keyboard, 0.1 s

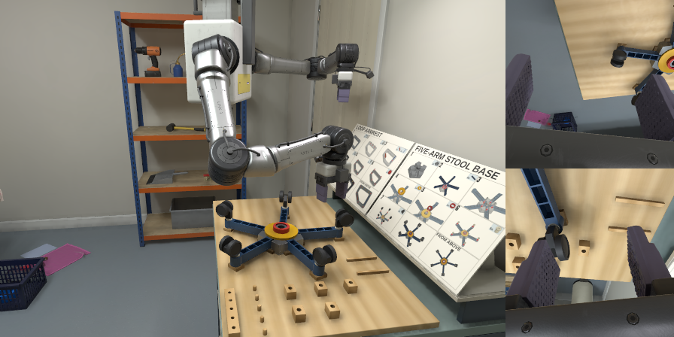R 243 353 889, 0 100 0, 90 0 44, 62. L 367 94 1303, 0 100 0, -20 0 -98, 94. Base. Camera 1406, 0 29 96, 100 -1 0

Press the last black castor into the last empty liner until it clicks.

esc
